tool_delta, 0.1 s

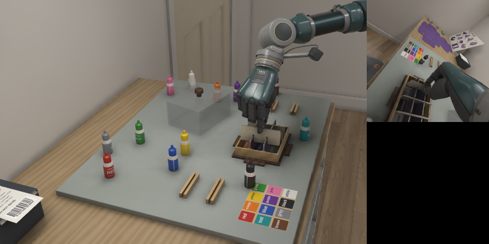R 158 508 876, -3 100 -6, -53 -7 -85, 0, tips 15 38 124, 17 50 125, 7 45 62, -10 43 56, -22 42 51. Base. Camera 596, -2 48 87, 100 5 0

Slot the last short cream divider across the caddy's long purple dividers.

R500499510t502512496i502490497m500500500r500500500l501499500 B500500500
